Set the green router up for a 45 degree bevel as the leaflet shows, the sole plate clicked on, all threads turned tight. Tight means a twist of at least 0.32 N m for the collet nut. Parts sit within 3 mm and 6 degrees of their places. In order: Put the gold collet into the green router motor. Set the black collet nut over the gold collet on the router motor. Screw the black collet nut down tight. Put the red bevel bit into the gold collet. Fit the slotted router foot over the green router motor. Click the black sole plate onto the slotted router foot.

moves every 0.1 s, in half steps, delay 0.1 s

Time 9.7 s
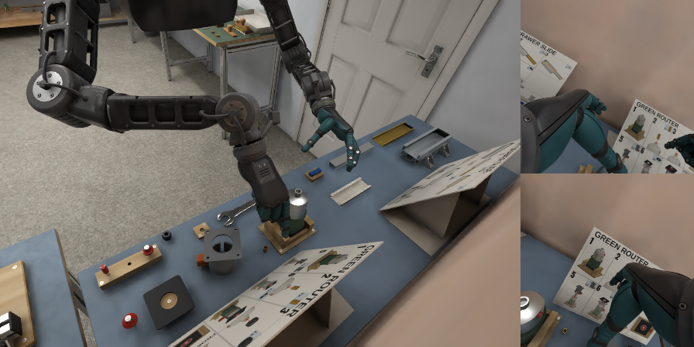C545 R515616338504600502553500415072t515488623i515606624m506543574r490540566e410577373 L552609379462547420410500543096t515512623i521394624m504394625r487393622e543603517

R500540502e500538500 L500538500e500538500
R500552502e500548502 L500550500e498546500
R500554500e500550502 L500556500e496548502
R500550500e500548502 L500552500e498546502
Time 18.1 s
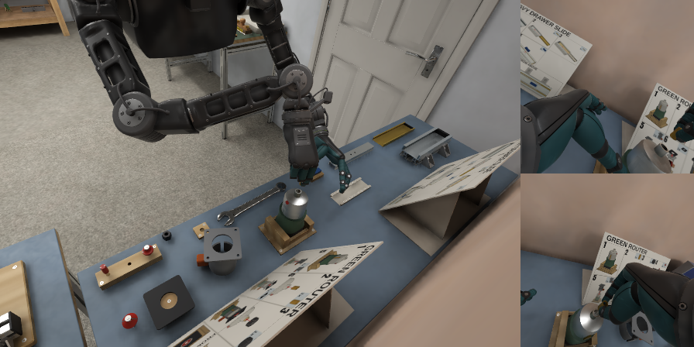C545 R535616364506600501514500401000t516535624i517556626m506545562r490543556e441593383 L556634382464547419408500540096t515512623i521394624m504394625r487393622e541622521

R498518502494500506500
R498518502496500506500
R500516500
R500518500t503513496
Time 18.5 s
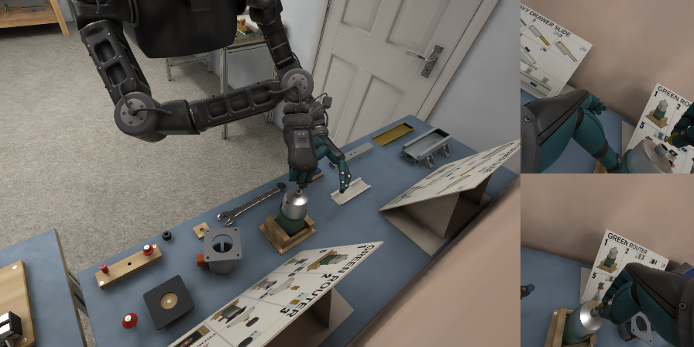C545 R535619364502600498514498401000t516535624i517556626m506545562r490543556e441594384 L556634383464547419408500540096t515512623i521394624m504394625r487393622e541622521

R500514500
hold
hold
hold
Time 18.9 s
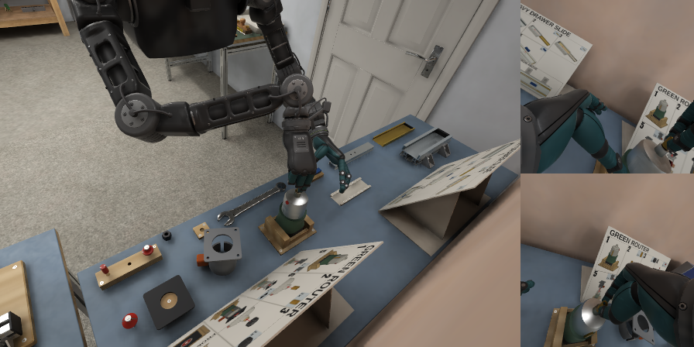C545 R535622364502600498514498401000t516535624i517556626m506545562r490543556e441594384 L556634383464547419408500540096t515512623i521394624m504394625r487393622e541622521

R500496500496500504500
R500494500495500508500
R502500502
R500510500
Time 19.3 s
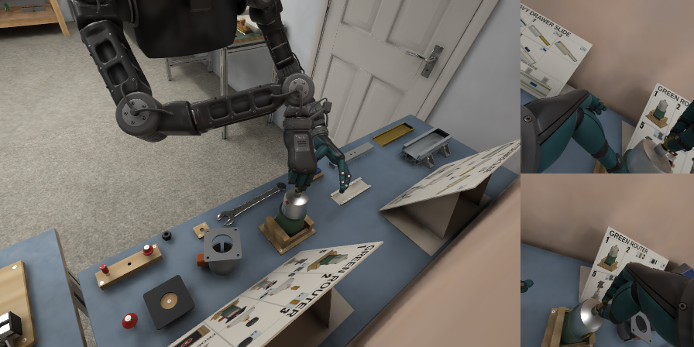C545 R535621364498600495515496401000t516535624i517556626m506545562r490543556e443593385 L556634383464547419408500540096t515512623i521394624m504394625r487393622e541622521

R498516500
R498514500e498498498
R502508500
hold
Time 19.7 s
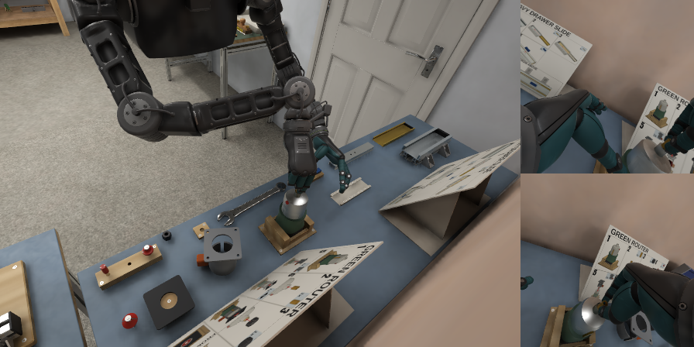C545 R535623364498600495514496401000t517535624i517556626m506545562r490543556e442593384 L556634383464547419408500540096t515512623i521394624m504394625r487393622e541622521

R500502500
hold
hold
Re503510510
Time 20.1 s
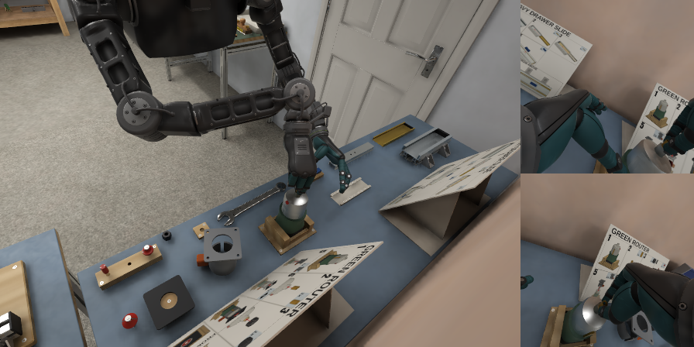C545 R535624364498600495514496401000t517535624i517555626m506545562r490543556e442593385 L556635382464547419408500540096t515512623i521394624m504394625r487393622e541622521

Re505522520
Rt502511497i501488496e506524524 Lt500496501i500504501m500505500r500505500
R500500500t501504499i500495499 Lt500489501i500512501m500512500r500512500
R500496500t500499500i500501500 L500498502t500488501i500514501m500512500r500512500
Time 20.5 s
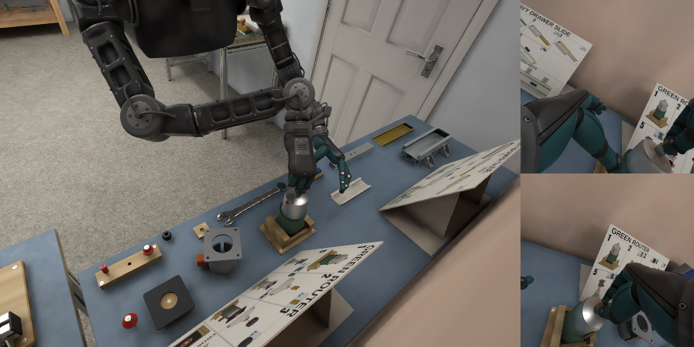C545 R535624364498600496514496401001t517535624i517556626m506545562r490543556e443597388 L556634383464547419408500540096t515509624i521397625m504397625r488397622e541622521

Rt500497500i500503500 Lt500487500i500511500m500512500r500512500
Rt500495500i500505500 Lt500488500i500511500m500512500r500512500
Rt499484500i499518499m500500502r500498504 L502500500t500488500i500511500m500512500r500512500
R500498500t499486500m500499507r500497506 Lt500487500i500511500m500512500r500512500
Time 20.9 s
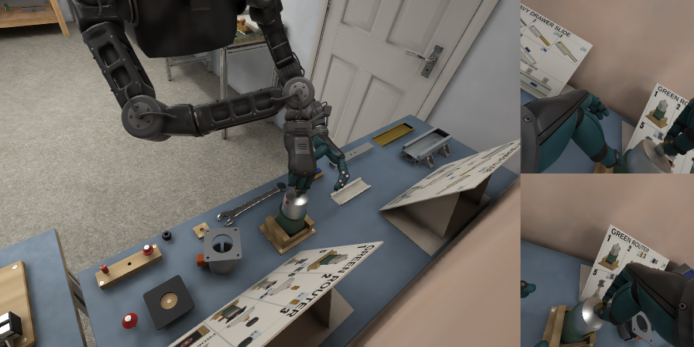C545 R535623364498600496514496401007t517530624i517560626m506545562r490543556e443597388 L556634383464547419408500540064t515493624i521414626m504414625r488413622e541622521

R500482500t499491500i499512499m500500506r500497507e503488492 Lt500489500i500512500m500512500r500512500
R498466500500502500500i499504500m500500506r500499506 Lt500490500i500511500m500512500r500511500
R476468502500508496500i499501500m500500506 Lt500492500i500506500m500505500r500505500
R448484506501516492500 Lt500498500i500503500m500504500r500504500
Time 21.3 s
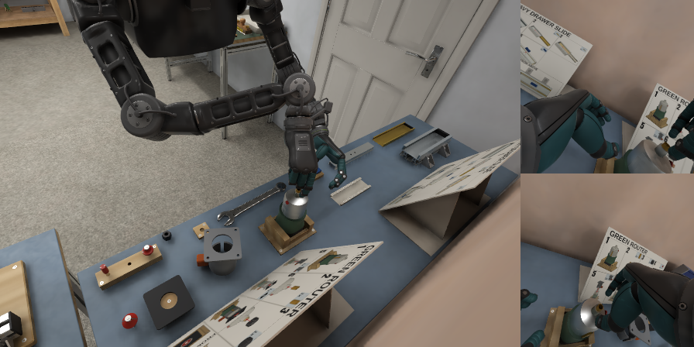C545 R534619364498600495513496401027t515518624i516575625m506544570r490540564e442596386 L556634383464547419408500540036t515479625i521429626m504429625r488428622e541622521

R420506508503526488500r500500501 Lm500501500
R408522509501534484500 Lt500495499i500505499m500503499
R412528508501536484500 Lt500498500i500501500m500501500
R424528509499536484500e447572550
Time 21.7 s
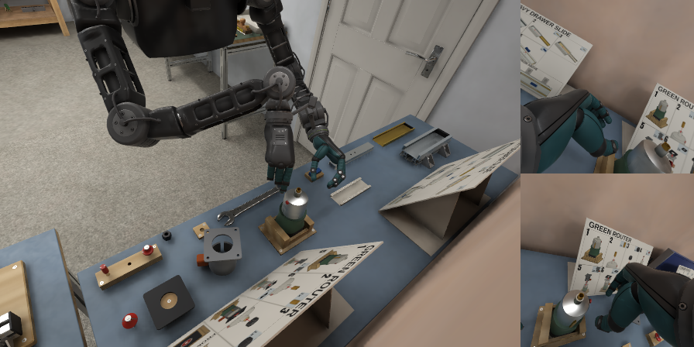C545 R519620366508600495494496400027t515518624i515575625m506544574r490540566e429605387 L556634383464547419409500540029t515475624i521432625m504431625r488430622e541622521

R432526507497536484500e467592597 Li500498500
R434530509497538484500e472586606 L500500502
R434528507495538484500e468560587
R438526504493538484500e463542565
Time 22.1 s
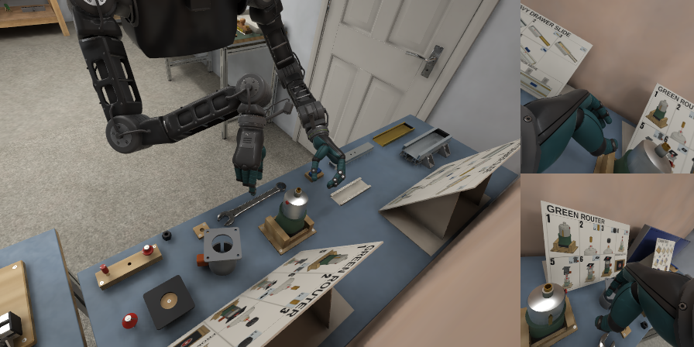C545 R505626368518598491468497405027t515518624i515575625m506544574r490540566e422621405 L556634383464547419408500540030t515476625i521431625m504431625r488430622e541622521

R442524504493536484500e462534555
R444524508493536484500e463528547
R446524508491536485500e463524543
R446526506489536487500e463518541
